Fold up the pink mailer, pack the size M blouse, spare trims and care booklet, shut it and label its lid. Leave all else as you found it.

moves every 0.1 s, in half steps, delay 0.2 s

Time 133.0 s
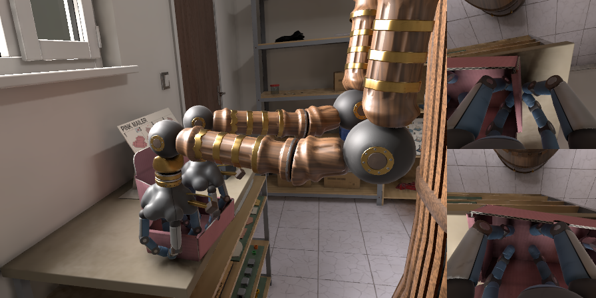C514 R478605470495600500414496449050t500466678i535502678m500536679r464500679e585537476 L459606434487599508533511406019t500517672i524497675m505479674r486502671e557538373

L496492496511506515500t500508503i502504500m495494501r490499504
Rt500491503i503498501 L494490496514508521500t500509504i504504501m494492503r489499505
Ri503497501 L494488494518508523500t500514505i511504502m494485504r483499506
R504514506t500490503i504497501 L492486495518506525500t500509504i509504502m495487504r489499504
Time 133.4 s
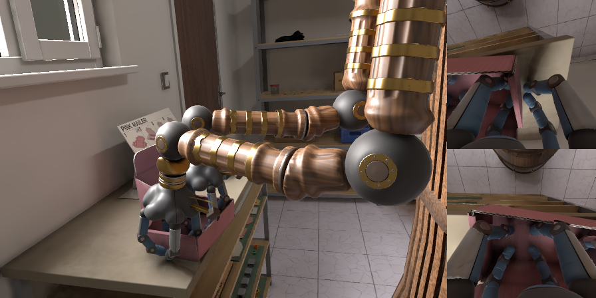C514 R478605470495600500414496450050t500466679i535502679m500536679r464500679e585537476 L458605434478596514527520406028t500522673i528498676m503475675r480502672e553536355

Ri504496501 L490484497518506523500t500511503i513504502m497484503r487499503
L490484499517508519500t500506502i508503502m501495502r493499502
L490482501513506517500t500508501i510502501m503496500r491499501e503486454
L488480501511502515500t500504500i505502500m503502499r496500500e502488466
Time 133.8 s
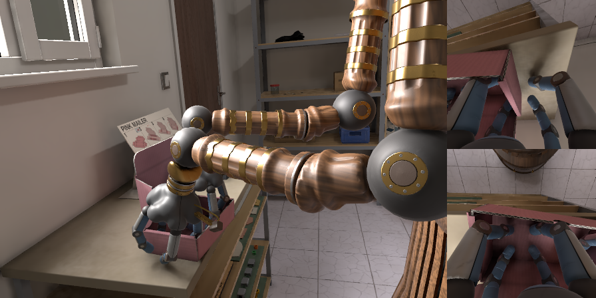C514 R477605470495600500414496450051t500465678i535501679m500536679r464500679e585536475 L455602433463589527518535408057t500536678i542501679m497459679r465501678e555532340

L488480499511502513500t500506500i505500499m501497499r493500500
L490480499509502511500t500503500i499499499m500499500r497500500
L494482498507496511500t500504500i500498499m500496500r495500500
Ri504497502 L498486498507488511500i498499499
